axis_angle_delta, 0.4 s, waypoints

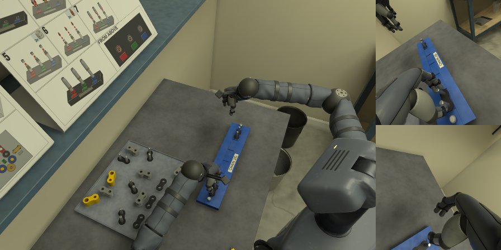R 641 -238 163, 0 0 -100, 92 -38 0, 42, tips 15 18 124, 24 75 126, 6 75 125, -10 41 66, -22 39 60. L 429 13 65, -16 -5 -99, -50 87 4, 33, tips 15 -23 124, 24 -70 126, 6 -71 125, -10 -42 59, -22 -41 53. Base. Camera 0 452 1056, 55 -40 -74, -59 -81 1

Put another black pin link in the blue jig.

right gripper: 4.2; thumb: 0.0 0.0 0.0; index: 0.0 0.0 0.0; middle: 0.0 0.0 0.0; ring: 0.0 0.0 -0.1; little: 0.0 0.0 0.0
left position: 0.2 0.0 -0.7; rotation: 0.62 0.52 -0.58 0.7; gripper: 1.8; thumb: 0.0 -0.6 -0.1; index: -0.1 0.3 -0.1; middle: 0.0 0.4 -0.1; ring: 0.0 0.1 0.1; little: 0.0 0.0 0.0
base: 0.0 0.0 0.0
